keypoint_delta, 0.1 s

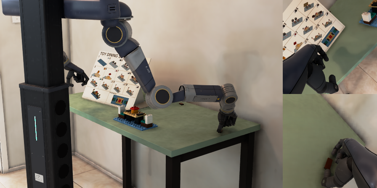R 351 647 1883, -16 99 6, 38 0 92, 26, tips 16 18 107, 16 76 107, 6 44 75, -10 40 66, -21 39 60. L -338 521 2234, 0 100 0, -92 0 -38, 25, tips 16 -19 106, 17 -75 108, 6 -43 74, -10 -40 66, -21 -39 60. Base. Camera 1413, 0 24 97, 100 1 0

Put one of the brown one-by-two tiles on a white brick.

R500501500498499495501499503t500500500i500501500m500501500r500500500l500500500 L492503505494500498503500500t500500501i500500500m500500500r500500500l500500500 B500500500
